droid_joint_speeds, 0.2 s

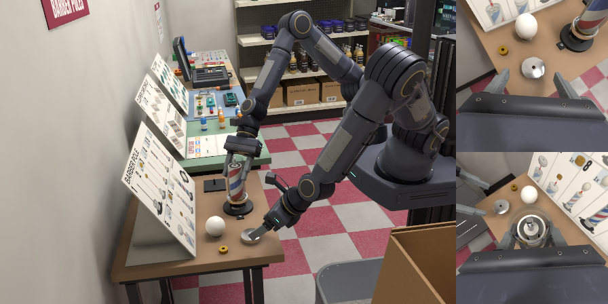R joints -21 50 -5 97 70 14 72, 561 64 926, 39 58 -72, 83 -56 0, 55. L joints 30 39 6 113 91 18 25, 511 252 860, 56 -40 -72, -58 -82 0, 86. Torso joints 532. Base. Camera 628 1132 1504, -4 -91 -42, -99 9 -8

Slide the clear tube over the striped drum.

[0.05, 0.03, 0.06, 0.00, 0.04, -0.04, -0.07, 0.58, 0.00, 0.00, 0.00, 0.00, 0.00, 0.00, 0.00, 0.22, 0.000, 0.000, 0.000, 0.00]
